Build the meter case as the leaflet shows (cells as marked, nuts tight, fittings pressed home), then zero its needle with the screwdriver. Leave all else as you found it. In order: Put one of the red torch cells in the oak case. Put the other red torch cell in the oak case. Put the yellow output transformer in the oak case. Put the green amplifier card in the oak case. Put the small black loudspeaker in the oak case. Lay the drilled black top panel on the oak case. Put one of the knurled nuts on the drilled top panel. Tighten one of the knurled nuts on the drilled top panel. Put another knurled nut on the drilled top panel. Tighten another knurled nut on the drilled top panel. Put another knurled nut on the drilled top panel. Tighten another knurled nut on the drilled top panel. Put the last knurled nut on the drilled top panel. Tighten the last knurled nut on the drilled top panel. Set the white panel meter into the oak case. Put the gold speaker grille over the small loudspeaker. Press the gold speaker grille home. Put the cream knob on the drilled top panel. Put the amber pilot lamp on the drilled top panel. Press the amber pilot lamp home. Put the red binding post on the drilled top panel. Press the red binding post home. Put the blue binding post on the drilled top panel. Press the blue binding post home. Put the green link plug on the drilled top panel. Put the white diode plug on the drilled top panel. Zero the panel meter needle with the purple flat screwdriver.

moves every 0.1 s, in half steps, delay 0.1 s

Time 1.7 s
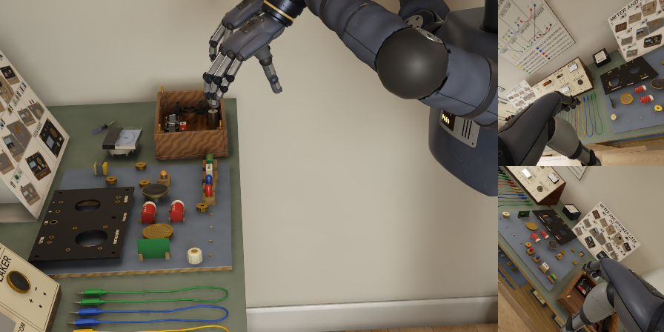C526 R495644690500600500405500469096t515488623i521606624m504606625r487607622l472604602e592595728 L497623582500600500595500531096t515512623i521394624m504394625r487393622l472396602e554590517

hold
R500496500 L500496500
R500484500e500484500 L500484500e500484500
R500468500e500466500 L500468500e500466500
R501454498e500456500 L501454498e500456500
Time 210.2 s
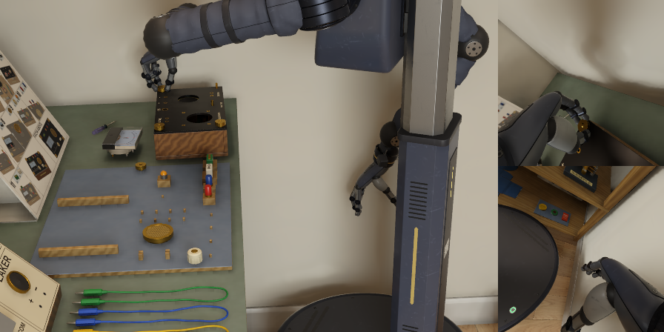C526 R584779757532594489411534532096t515488623i521606624m504606625r487607622l472604602e637660753 L442685759500600500588500452014t515468624i526440625m506437625r490457556l478459551e457623667

L500498500502530501500
L500498500500512500500
hold
hold
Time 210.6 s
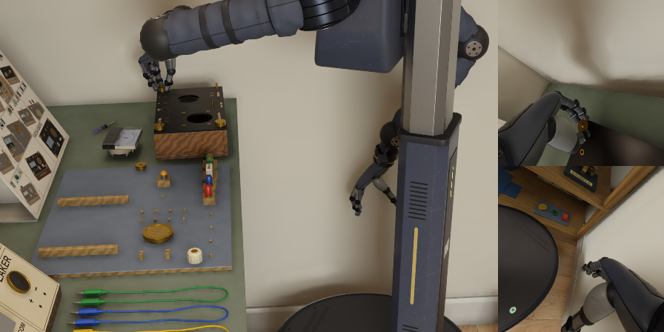C526 R584779757532594489411534532096t515488623i521606624m504606625r487607622l472604602e637660753 L441685759500600500578500437014t515468624i526440625m506437625r490457556l478459551e455623663

L500498500500520500500
L500498500500538500500
L500498500501530498500
hold
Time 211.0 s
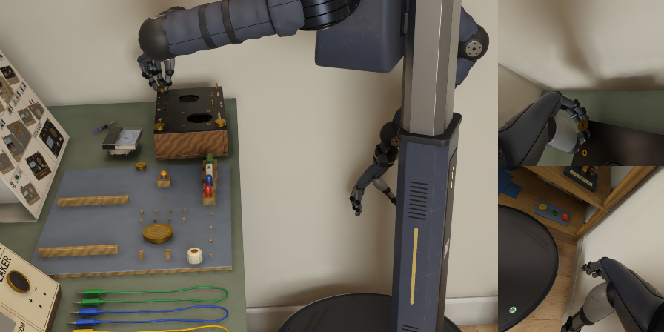C526 R584779757532594489411534532096t515488623i521606624m504606625r487607622l472604602e637660753 L441685759500600500566500425014t515468624i526440625m506437624r490457556l478459551e455622661

L500498500500502500500
hold
L500498500500504500500e497490498
L500498500500522500500t503471487
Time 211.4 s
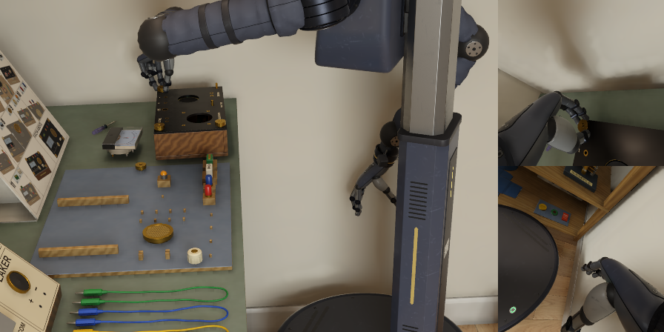C526 R584779757532594489411534532096t515488623i521606624m504606625r487607622l472604602e637660753 L441685759500600500564500423014t515468624i526440625m506437624r490457556l478459551e455622660

L500498500500538500500
L500498500502528501500
hold
L500498500500502500500
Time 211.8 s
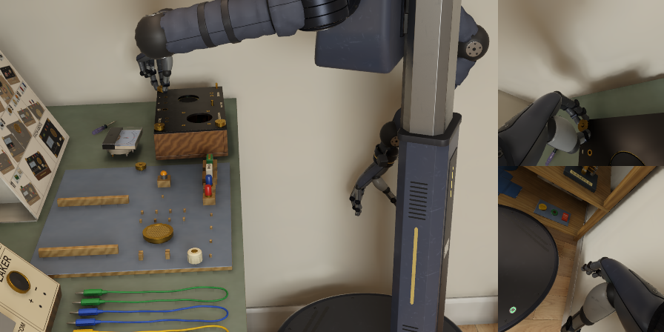C526 R584779757532594489411534532096t515488623i521606624m504606625r487607622l472604602e637661753 L441685759500600500549501413014t516467624i526440625m506437624r490457556l478459551e454620658

hold
hold
L500498500500522500500
L500500500500540500500
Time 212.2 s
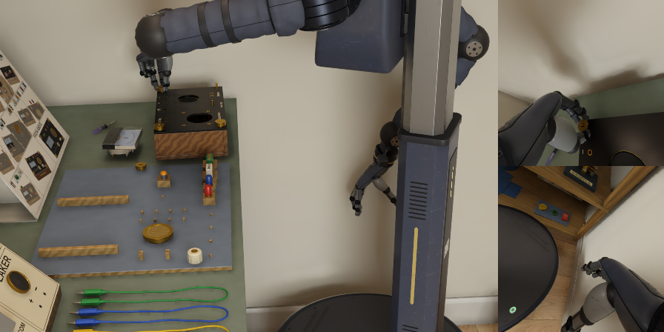C526 R584779757532594489411534532096t515488623i521606624m504606625r487607622l472604602e637661753 L441685759500600500547500412014t516467624i526440625m506437624r490457556l478459551e454620658

L500498500500530500500
hold
hold
hold
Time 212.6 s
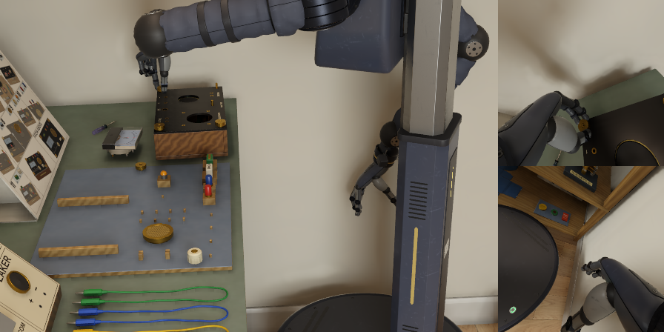C526 R584779757532594489411534532096t515488623i521606624m504606625r487607622l472604602e637661753 L441685759500600500532500405014t517467624i526439625m506438624r490457556l478459551e453619658

L502500501500522500500
L502498501500540500500
L502498501501532498500
hold
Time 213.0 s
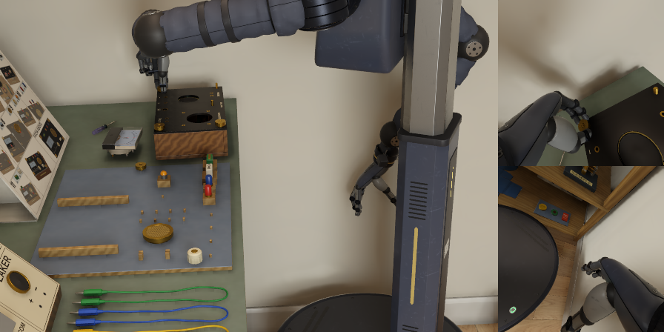C526 R584779757532594489411534532096t515488623i521606624m504606625r487607622l472604602e637661753 L441685759500600500515500401014t519468624i526439625m506438624r490457556l478459551e453619658

Lt498471487m500511495
hold
L500498500500504500500
L500498500500518500500t497471487
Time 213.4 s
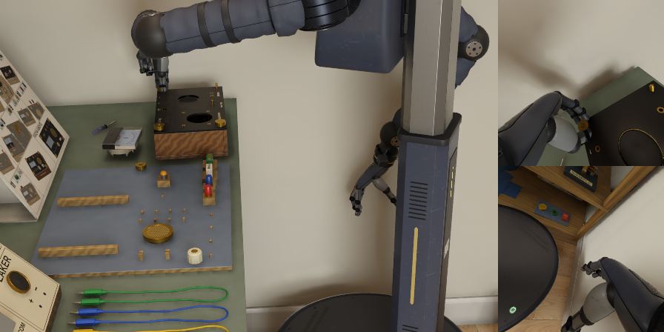C526 R584779757532594489411534532096t515488623i521606624m504606625r487607622l472604602e637661753 L441685759500600500512500401014t519468624i526439625m507438624r490457556l478459551e453620658

L500498500499528502500
L500498500500522500500e502500504
L500498500500510500500
hold
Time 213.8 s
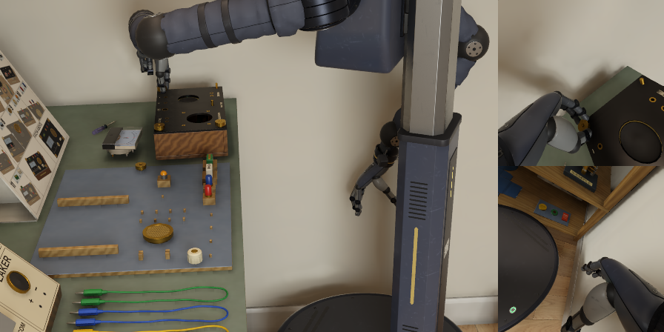C526 R584779757532594489411534532096t515488623i521606624m504606625r487607622l472604602e637661753 L441684759501600500498500400014t519468624i526439625m507438624r490457556l478459551e454621659

Lt495471487m499511496
L500498500500504500500
L500498500500518500500
L500500500500530500500
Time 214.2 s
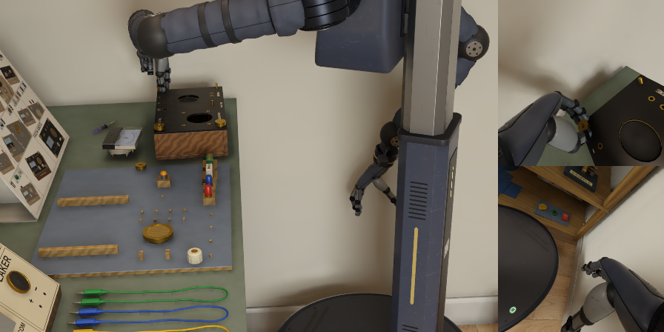C526 R584779757532594489411534532096t515488623i521606624m504606625r487607622l472604602e637661753 L441684759500600500492500400014t519468624i525439625m506438625r490457556l478459551e454621659

L500500500500522500500
hold
Lt494472487
Li496514495m501512495
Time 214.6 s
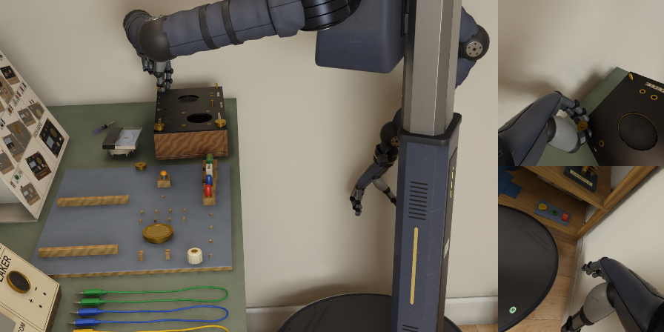C526 R584779757532594489411533532096t515488623i521606624m504606625r487607622l472604602e637661753 L442684759500600500483500401013t518467623i525441625m506438625r490457556l478459551e455622661

Lt496479491i497510496m500509496
Lt498492498i499503499m500503499
Lt500501500i500499500m499500500
Lt500502500i500498500m500498500
Lt500503500i500497500m500497500
Lt499503500i500496500m500496500
